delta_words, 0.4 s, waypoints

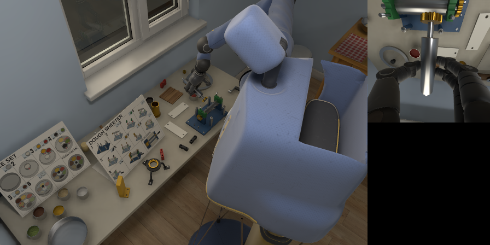R 63 1323 1373, -16 95 27, -70 9 -71, 29, tips 0 -28 175, 15 24 177, -15 24 177. Base. Camera 1523, 0 77 64, 100 0 0

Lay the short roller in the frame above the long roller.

R right 32 up 9 near 22 tipnear 5 cw 24 tipleft 7 close 15t500524490i500481493m500481493 B500500500
